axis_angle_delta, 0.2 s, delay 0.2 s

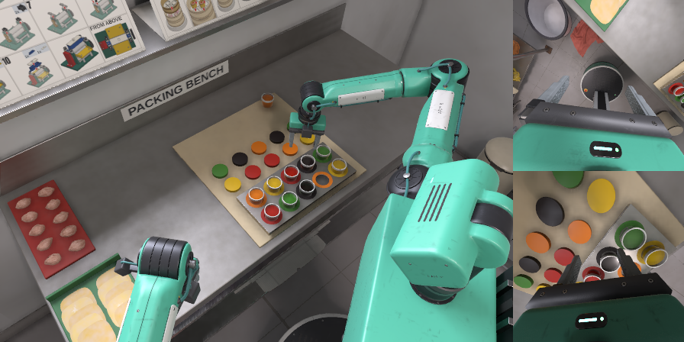R 390 -534 91, 0 1 -100, -97 -26 -1, 70. L 482 135 262, 0 0 -100, 0 -100 0, 110. Base. Camera 261 348 1083, 19 -57 -80, -94 -35 3

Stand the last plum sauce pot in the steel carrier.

right position: 6.8 -7.3 0.2; rotation: -0.96 0.28 0.09 0.1
left position: 0.1 -0.1 0.0
base: 0.0 0.0 0.0
